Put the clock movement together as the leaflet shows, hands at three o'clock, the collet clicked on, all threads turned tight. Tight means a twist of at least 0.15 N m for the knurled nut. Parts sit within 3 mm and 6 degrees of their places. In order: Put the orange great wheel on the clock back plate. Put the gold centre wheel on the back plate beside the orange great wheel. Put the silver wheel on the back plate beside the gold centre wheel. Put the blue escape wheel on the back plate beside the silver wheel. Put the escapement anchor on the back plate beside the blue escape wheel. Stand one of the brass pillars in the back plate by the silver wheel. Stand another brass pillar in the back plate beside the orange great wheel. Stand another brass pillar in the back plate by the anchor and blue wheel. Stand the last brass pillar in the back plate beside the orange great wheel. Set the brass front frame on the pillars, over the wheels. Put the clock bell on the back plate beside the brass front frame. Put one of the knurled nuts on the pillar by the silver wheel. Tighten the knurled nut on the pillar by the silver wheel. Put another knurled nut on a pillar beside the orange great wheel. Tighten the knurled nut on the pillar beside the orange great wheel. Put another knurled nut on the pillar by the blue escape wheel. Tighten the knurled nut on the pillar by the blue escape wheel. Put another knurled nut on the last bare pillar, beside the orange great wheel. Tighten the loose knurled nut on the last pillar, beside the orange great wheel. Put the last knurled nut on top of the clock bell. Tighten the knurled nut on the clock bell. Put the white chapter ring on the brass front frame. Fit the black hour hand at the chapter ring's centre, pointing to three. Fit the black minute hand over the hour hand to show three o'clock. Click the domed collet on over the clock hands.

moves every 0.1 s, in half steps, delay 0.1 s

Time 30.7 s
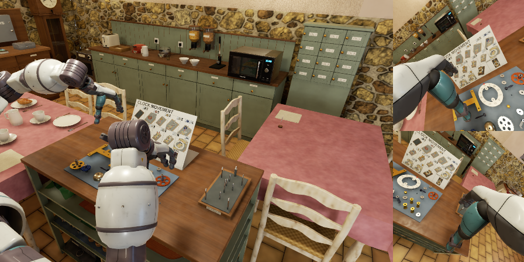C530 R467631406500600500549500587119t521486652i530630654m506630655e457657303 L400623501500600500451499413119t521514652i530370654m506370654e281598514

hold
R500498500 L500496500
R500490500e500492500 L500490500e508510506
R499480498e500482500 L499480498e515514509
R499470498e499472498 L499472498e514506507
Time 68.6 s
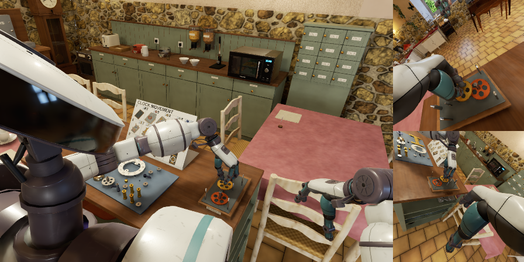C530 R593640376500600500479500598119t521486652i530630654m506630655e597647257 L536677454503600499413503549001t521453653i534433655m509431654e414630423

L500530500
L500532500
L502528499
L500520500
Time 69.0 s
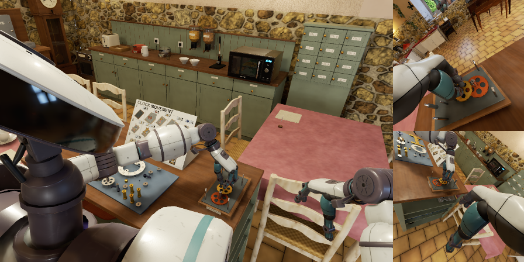C530 R593640376500600500479500598119t521486652i530630654m506630655e597647257 L536684454503600499413503548001t521453653i534433655m509431654e414633422

L500512500
hold
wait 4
L500502500t501495498i499503498m500501499
Lt501499499i499498499m500498499
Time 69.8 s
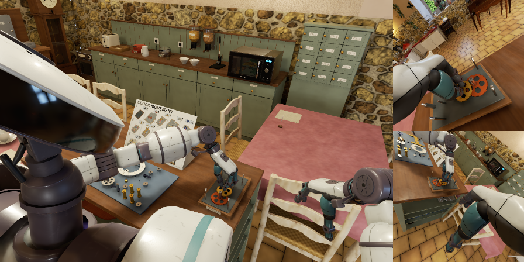C530 R593640376500600500479500598119t521486652i530630654m506630655e597647257 L536686454503600499413503549001t521453653i534433655m509431654e414634422

Lt500505500i501491501m500494500
Lt500506500i500492500m500493500
Lt500507501i500493500m500494501
Lt500503500i499497499
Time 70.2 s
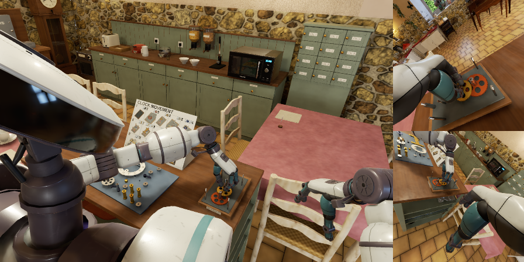C530 R593640376500600500479500598119t521486652i530630654m506630655e597647257 L536686454503600499413503549014t521459653i534425655m509425654e414634422

Li500499500
hold
L500492500m500501500
L500480500
L500462500e495478512
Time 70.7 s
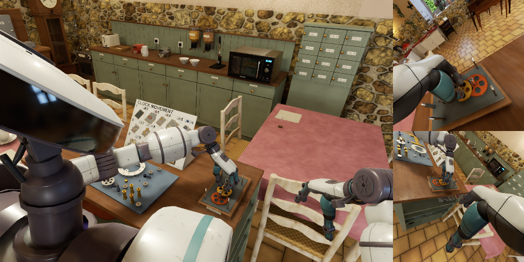C530 R593640376500600500479500598119t521486652i530630654m506630655e597647257 L536685454503600499413503548016t521460653i534424655m509424654e414634422

L498440501
L484428502
L457436503
L430454508498498501500
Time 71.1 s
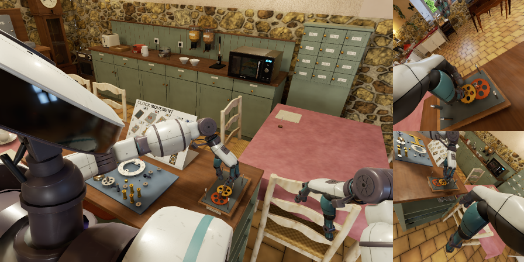C530 R593640376500600500479500598119t521486652i530630654m506630655e597647257 L534672454503600500413503549015t521460653i534424655m509425654e409628425

L407476510498496501500e413494506
L395494511499496502500
L391500512499496502500
L393500511498496501500
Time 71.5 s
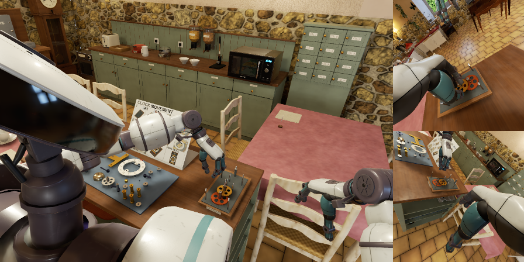C530 R593640376500600500479500598119t521486652i530630654m506630655e596647257 L514668456502600500411502546015t521460653i534424655m509425654e389627425

L393502511498496501500
L393502511e407494485
L391500512501496502500
L391502512
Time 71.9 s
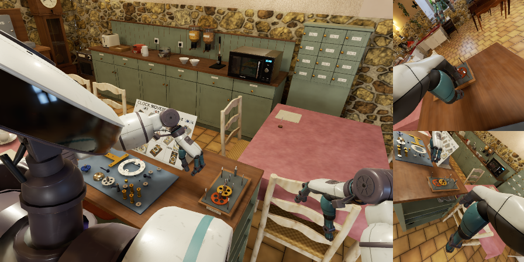C530 R593640376500600500479500598119t521486652i530630654m506630655e596647257 L494668459503600500410502544015t521460653i534424655m509425654e374628422

L393502511499496502500
L393500511
L393500511499496502500e420484469
L393500511e422480469
